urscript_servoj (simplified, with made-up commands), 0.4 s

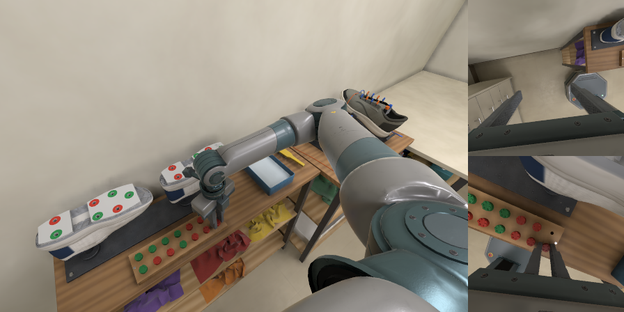R joints 72 45 -96 128 68 -84 68, 442 -189 24, 0 0 -100, 29 -96 0, 20. L joints 136 86 -120 115 100 -103 29, 427 533 295, 0 0 -100, 0 -100 0, 128. Torso joints 732. Base. Head -33 44. Camera 123 -44 653, 60 -40 -69, -55 -83 0
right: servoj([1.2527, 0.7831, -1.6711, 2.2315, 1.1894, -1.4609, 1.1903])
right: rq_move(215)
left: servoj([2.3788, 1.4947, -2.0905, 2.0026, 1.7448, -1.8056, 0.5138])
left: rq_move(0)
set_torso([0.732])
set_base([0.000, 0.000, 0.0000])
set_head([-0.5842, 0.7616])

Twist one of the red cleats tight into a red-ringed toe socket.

right: servoj([1.3620, 0.8108, -1.5962, 2.2721, 1.3446, -1.5323, 1.1679])
right: rq_move(255)
set_base([0.000, 0.000, 0.0001])
